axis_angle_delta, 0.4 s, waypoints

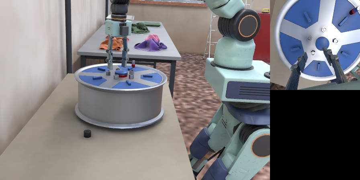R 454 -206 245, 0 0 -100, -77 -63 0, 62. Base. Camera 377 1059 567, 0 -94 -33, -100 -1 5

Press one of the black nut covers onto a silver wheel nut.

position: 5.7 12.8 -0.1; rotation: -0.03 0.00 1.00 14.5
base: 0.0 0.0 0.0
